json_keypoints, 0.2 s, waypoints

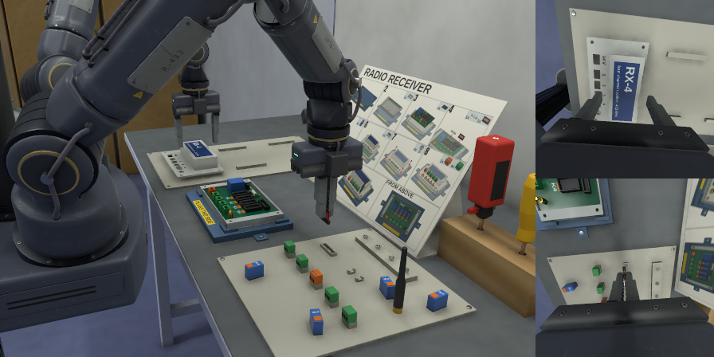R 467 -179 76, 0 0 -100, 100 0 0, 4. L 372 327 66, 0 0 -100, 100 1 0, 80. Base. Camera 82 -869 443, 35 86 -37, 93 -37 0
{"right": {"points": [466.3, -179.4, 196.1, 455.0, -178.8, 76.0, 478.6, -178.9, 76.2]}, "left": {"points": [372.7, 327.1, 185.7, 422.4, 327.4, 65.6, 322.5, 326.5, 65.8]}, "base": [0.0, 0.0, 0.000]}

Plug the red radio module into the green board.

{"right": {"points": [452.6, -133.1, 208.0, 442.9, -132.5, 88.0, 462.9, -132.5, 88.1]}, "left": {"points": [372.5, 327.4, 185.7, 422.3, 327.6, 65.6, 322.4, 326.7, 65.8]}, "base": [0.2, 0.1, 0.000]}
